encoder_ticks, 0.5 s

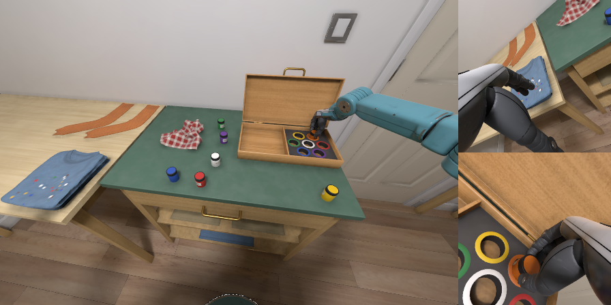R joints 98 52 -94 63 71 -49 35, 684 -452 57, 0 0 -100, 97 -26 0, 29, tips 15 26 124, 21 70 125, 4 69 125. L joints -22 56 80 133 86 -101 10, 312 474 200, 0 0 -100, -100 0 0, 96, tips 15 12 123, 21 -106 124, 4 -106 125. Torso joints 212. Base. Head -7 45. Camera 190 -10 468, 71 -9 -70, -12 -99 0
3163,2644,973,2766,2857,1488,2441,29,15,26,124,21,70,125,4,69,125,1795,2690,2961,3560,3032,898,2160,96,15,12,123,21,-106,124,4,-106,125,212,0,0,2048,1969,2557

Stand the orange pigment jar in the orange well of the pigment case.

3162,2644,973,2765,2857,1489,2440,34,14,22,124,21,73,125,4,73,125,1795,2690,2962,3560,3032,898,2160,96,15,12,123,21,-106,124,4,-106,125,212,0,0,2048,1970,2557
